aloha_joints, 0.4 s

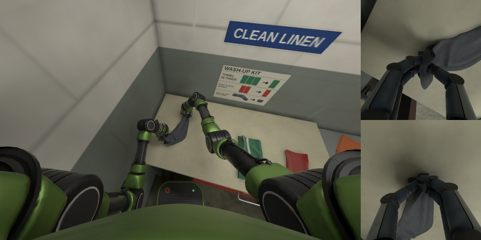R joints -11 35 50 39 -73 102, 666 -45 879, 0 -1 -100, -17 -99 1, 0, tips 0 -11 145, 12 6 146, -12 5 147. L joints -6 -6 114 34 -86 125, 448 120 926, 0 0 -100, 41 -91 0, 0, tips 0 15 145, 12 -2 146, -12 -2 147. Torso joints 715. Base. Camera 102 1 1707, 53 0 -84, 1 -100 0
[-0.110, -0.098, 1.982, 0.586, -1.494, 2.176, 0.00, 0.000, 0.015, 0.145, 0.012, -0.002, 0.146, -0.012, -0.002, 0.147, -0.184, 0.606, 0.878, 0.677, -1.279, 1.786, 0.00, 0.000, -0.011, 0.145, 0.012, 0.006, 0.146, -0.012, 0.005, 0.147, 0.715, 0.000, 0.000, 0.000]

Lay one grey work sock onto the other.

[-0.276, 0.056, 1.867, 0.464, -1.400, 2.421, 0.00, 0.000, -0.008, 0.133, 0.012, 0.014, 0.137, -0.012, 0.015, 0.137, -0.183, 0.607, 0.870, 0.678, -1.274, 1.783, 0.00, 0.000, 0.013, 0.133, 0.012, -0.011, 0.138, -0.012, -0.014, 0.138, 0.715, 0.000, 0.000, 0.000]
